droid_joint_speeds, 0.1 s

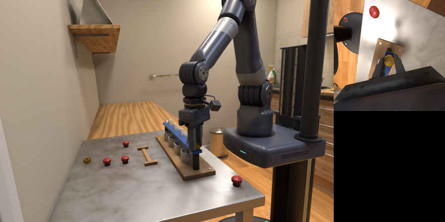R joints -24 26 103 0 50 80, 401 155 102, 0 0 -100, 82 57 0, 27. Torso joints 529. Base. Camera 644 725 342, -26 -95 -20, -96 27 -6

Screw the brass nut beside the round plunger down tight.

[-0.01, 0.02, -0.03, -0.02, 0.05, 2.11, 0.86, 0.000, 0.000, 0.000, 0.00]
